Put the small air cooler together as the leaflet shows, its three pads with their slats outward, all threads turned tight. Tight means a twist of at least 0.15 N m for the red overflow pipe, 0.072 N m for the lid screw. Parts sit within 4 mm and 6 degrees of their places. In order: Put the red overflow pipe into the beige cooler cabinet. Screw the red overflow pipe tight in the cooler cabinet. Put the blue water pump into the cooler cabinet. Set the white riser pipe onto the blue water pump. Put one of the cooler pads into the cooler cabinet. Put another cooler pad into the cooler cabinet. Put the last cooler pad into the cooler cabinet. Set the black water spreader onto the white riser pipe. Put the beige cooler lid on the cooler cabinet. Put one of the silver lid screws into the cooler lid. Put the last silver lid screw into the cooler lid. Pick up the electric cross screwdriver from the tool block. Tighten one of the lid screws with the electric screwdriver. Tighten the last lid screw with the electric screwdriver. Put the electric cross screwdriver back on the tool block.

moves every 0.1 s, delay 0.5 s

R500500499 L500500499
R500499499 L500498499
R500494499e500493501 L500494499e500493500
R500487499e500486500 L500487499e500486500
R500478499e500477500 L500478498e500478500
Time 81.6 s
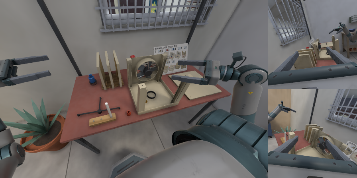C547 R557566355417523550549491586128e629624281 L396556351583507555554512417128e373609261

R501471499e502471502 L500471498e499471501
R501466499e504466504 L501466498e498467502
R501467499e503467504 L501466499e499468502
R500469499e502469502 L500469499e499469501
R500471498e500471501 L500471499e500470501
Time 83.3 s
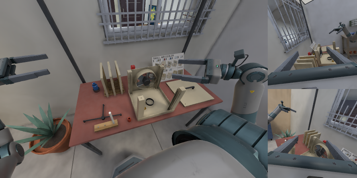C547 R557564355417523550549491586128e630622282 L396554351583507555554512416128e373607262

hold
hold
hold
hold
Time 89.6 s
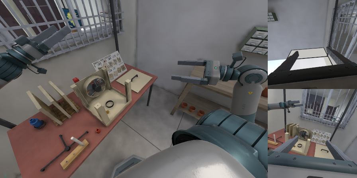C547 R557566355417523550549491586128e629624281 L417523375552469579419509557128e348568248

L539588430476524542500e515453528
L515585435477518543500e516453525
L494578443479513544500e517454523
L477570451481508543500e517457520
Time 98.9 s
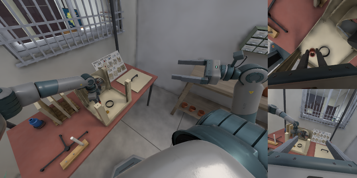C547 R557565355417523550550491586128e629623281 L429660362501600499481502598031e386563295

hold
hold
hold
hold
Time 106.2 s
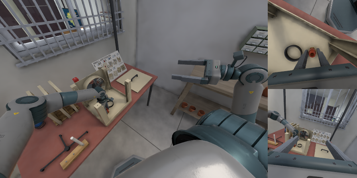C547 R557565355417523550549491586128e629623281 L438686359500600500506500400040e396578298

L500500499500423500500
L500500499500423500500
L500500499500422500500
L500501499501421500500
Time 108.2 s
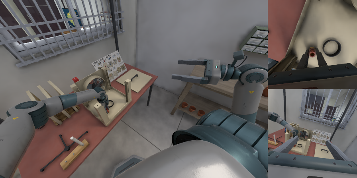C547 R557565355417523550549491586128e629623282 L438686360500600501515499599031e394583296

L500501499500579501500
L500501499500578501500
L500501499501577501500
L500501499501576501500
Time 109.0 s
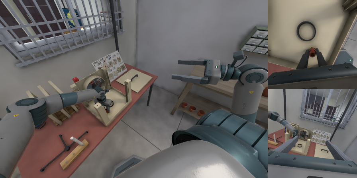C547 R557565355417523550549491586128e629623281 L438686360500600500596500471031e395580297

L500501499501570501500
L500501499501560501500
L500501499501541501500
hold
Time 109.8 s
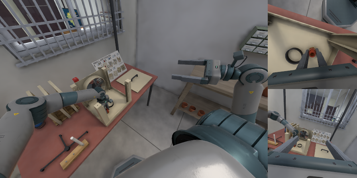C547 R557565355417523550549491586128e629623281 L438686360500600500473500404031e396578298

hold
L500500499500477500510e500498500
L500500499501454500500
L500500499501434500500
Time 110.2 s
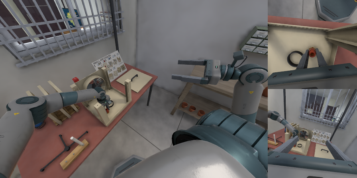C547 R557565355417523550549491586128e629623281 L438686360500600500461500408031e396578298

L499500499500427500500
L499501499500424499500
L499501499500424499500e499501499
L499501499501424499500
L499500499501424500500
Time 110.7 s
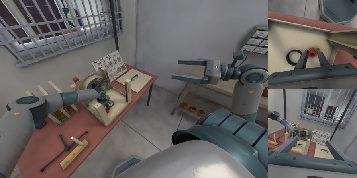C547 R557565355417523550549491586128e629623281 L439686359500600500477500403041e396578298

L500500499500424500500
L500500499500423500500
L500501499500423499500
L500501499500422499500
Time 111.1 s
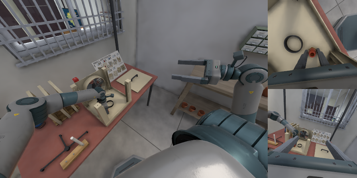C547 R557565355417523550549491586128e629623281 L438686360500600500554500416041e396579298

L500501499501421499500
L500500499500420500500
L500500499500420500500e500503499
L500500499500420500500
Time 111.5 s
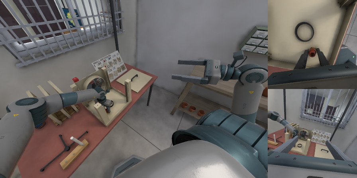C547 R557565355417523550549491586128e629623281 L438686360500600500598500482041e395580298

L500501499500424500500
L500501499500430500500
L499501499500446500500
L499500499500466500500
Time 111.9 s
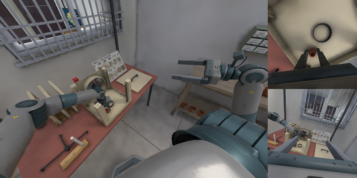C547 R557565355417523550549491586128e629623281 L438686360500600501578499562041e395582296

L499500499500497500460
L500500499500530500500
L500500499500557500500
L500500499500572500500
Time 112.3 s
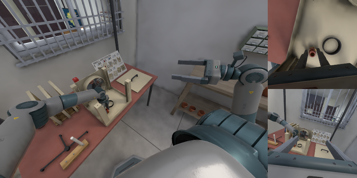C547 R557565355417523550549491586128e629623281 L439686359500600500507500600041e395583296

L500500499500578500500e501491504
L500500499500580500500
L500500499500580500500
L500500499500578501500
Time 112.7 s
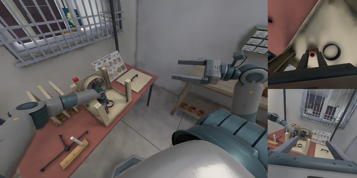C547 R557565355417523550549491586128e629623281 L438686360500600500489500599031e395584296

L500500499500577501500
L500500499500577501500
L500500499500577501500
L500500499500577501500
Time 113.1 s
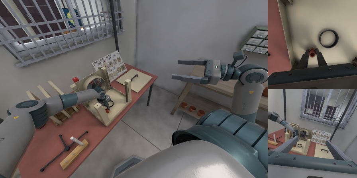C547 R557565355417523550549491586128e629623281 L438686360500600500563500577031e395582297

L500500499501576501500e501493503
L500500499501576501500
L500500499501576501500
L500500499501577501500
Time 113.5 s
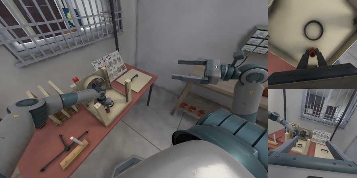C547 R557565355417523550549491586128e629623281 L438686360500600500600500504031e395580297

L500500499501576501500
L500500499501571501500
L500500499501562501500
L499500499501543500500
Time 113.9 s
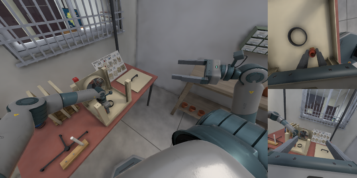C547 R557565355417523550549491586128e629623281 L438686360500600500571500430031e396579298

hold
hold
hold
L500500499501501500500
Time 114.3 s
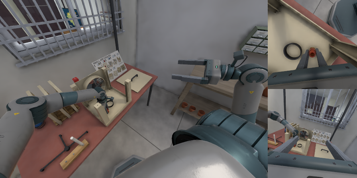C547 R557565355417523550549491586128e629623281 L438686359500600500498500400031e396578298

hold
L500500499501497500510
L500500499501477500500
L500500499501455500500
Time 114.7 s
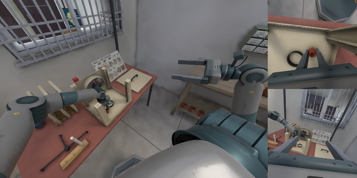C547 R557565355417523550549491586128e629623281 L438686359500600500462500408031e396578298

L499501499500437500500e500501499
L499501499500428499500
L500500499500425499500
L500500499500424499500
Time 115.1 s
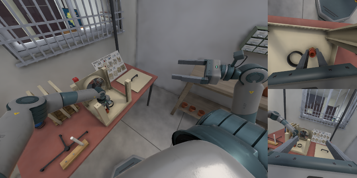C547 R557565355417523550549491586128e629623281 L438686359500600500462500407041e396578298

L500500499500424500500
L500501499500423500500e500502499
L500501499500423500500
L500501499501423500500
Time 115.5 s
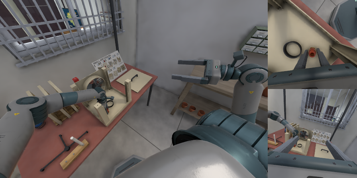C547 R557565355417523550549491586128e629623281 L438686359500600500525500403041e396579298

L500500499501423500500
L499500499501422500500
L500500499500421499500
L500501499500420499500e499504498
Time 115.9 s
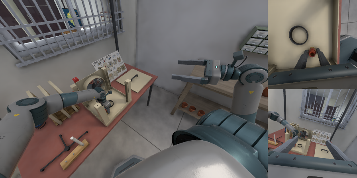C547 R557565355417523550549491586128e629623281 L438686359500600500588500453041e395580298

L500501500500420499500
L500500499500420500500
L499500499500424500500
L499500499500431500500
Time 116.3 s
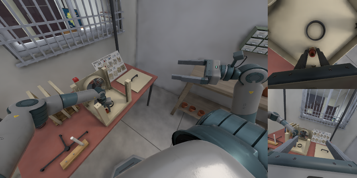C547 R557565355417523550549491586128e629623281 L438686359500600501594500534041e395581297

L499501499500446500500
L500501499500467500500
L500501499500497500460
L500500499500530500500
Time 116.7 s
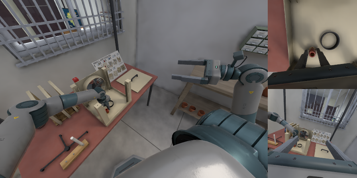C547 R557565355417523550549491586128e629623281 L438686360500600501535499594041e395582296

L500500499500556500500e501492503
L500500499500572500500
L500500499500578500500
L500500499500580500500
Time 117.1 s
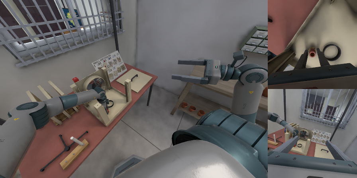C547 R557565355417523550549491586128e629623281 L438686360500600500481500598039e395584296

L500500499500579501500
L500500499501578501500
L500500499500577501500
L500500499500577501500
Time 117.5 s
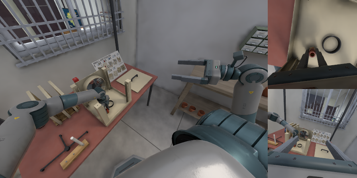C547 R557565355417523550549491586128e629623281 L438687360500600500536500593031e395583296

L500500499500577501500
L500500499501577501500e501491504
L500500499501577501500
L500500499501577501500
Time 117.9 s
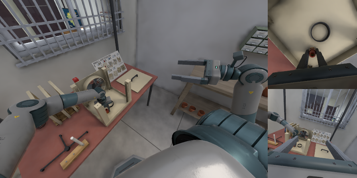C547 R557565355417523550549491586128e629623281 L438687360500600500594500535031e395582297

L500500499501576501500
L500500499501576501500
L500500499501575501500
L500500499501571501500
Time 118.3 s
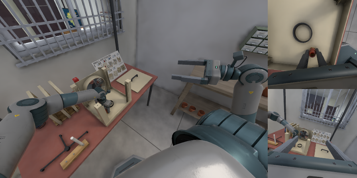C547 R557565355417523550549491586128e629623281 L438687360500600500589500454031e396580297

L500500499501562501500
L500500499501543500500
L500500499501524500500
hold
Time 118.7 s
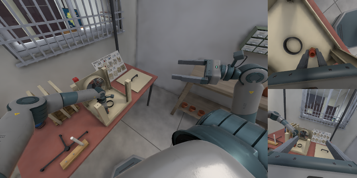C547 R557565355417523550549491586128e629623281 L438687359500600500527500404031e396578298

hold
hold
hold
L500500499501477500510
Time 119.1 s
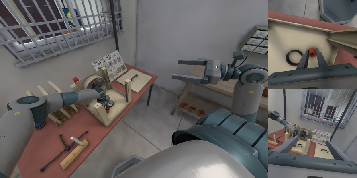C547 R557565355417523550549491586128e629623281 L438687359500600500466500406031e396578298

L500500499501454500500
L499500499500435500500
L498500499500427500500e499501499
L499501499500425499500
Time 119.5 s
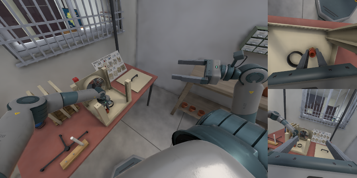C547 R557565355417523550549491586128e629623281 L438687360500600500461500408031e396578298

L500500499501424499500
L500500499501424500500
L500500499500423500500
L500501499500423500500
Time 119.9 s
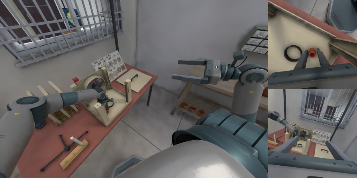C547 R557565355417523550549491586128e629623282 L438686360500600500506500400041e396578298

L500501499500423499500e500502499
L499501499501423500500
L499500499501422500500
L500501499500421500500
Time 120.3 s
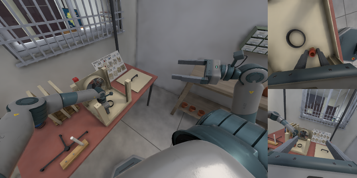C547 R557565355417523550549491586128e629623282 L438686360500600501577501436041e395579298

L500500499500420499500
L500500499500420499500
L500500499501420500500
L500501499500424500500
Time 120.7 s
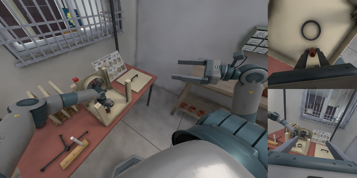C547 R557565355417523550549491586128e629623281 L438687360500600500599500514041e395580297

L500501499500431500500e500504499
L499500500500446500500
L499500500500467500500
L500500499500497500460
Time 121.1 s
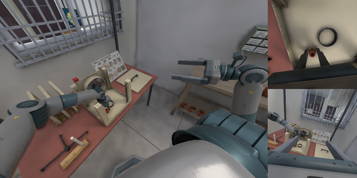C547 R557565355417523550549491586128e629623281 L438687360500600500554500584041e395582296

L500500499500530500500
L500501499500555500500
L500501499500570500500
L500501499500576500500
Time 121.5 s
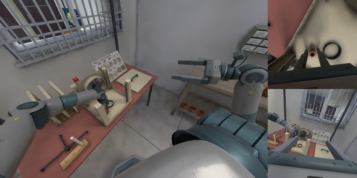C547 R557565355417523550549491586128e629623281 L438687360500600500486500599041e395584296

L500501499500578500500
L500501499500579500500e501492503
L500501499501579501500
L500501499501579501500
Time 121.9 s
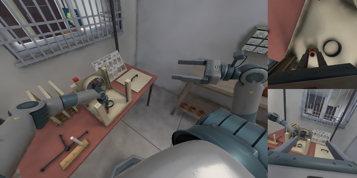C547 R557565355417523550549491586128e629623281 L438687360500600500515500599031e395583296

L500501499500579501500
L500501499500579501500
L500501499500579501500
L500501499500579501500
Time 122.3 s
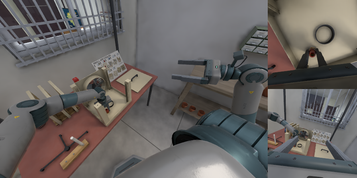C547 R557565355417523550549491586128e629623282 L438687360500600500583500555031e395582297

L500501499501579501500
L500501499501579501500
L500501499501579501500
L500501499501575501500e502494503
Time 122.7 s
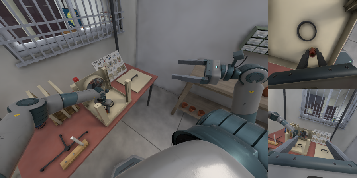C547 R557565355417523550549491586128e629623282 L438687360500600500596500474031e396580298

L500501499501568501500
L500501499501553501500
L500501499501533500500
hold
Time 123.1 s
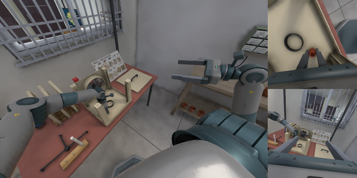C547 R557565355417523550549491586128e629623282 L438687360500600500544500410031e396579298

hold
hold
hold
hold
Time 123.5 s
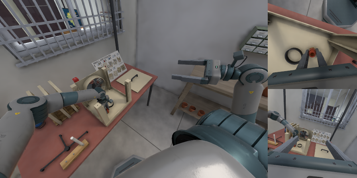C547 R557565355417523550549491586128e629623281 L438687360500600500476500403031e396578299

L500500499500508500500
L500500499500515500500
L500501499500520500500
L500501499501520500500
hold
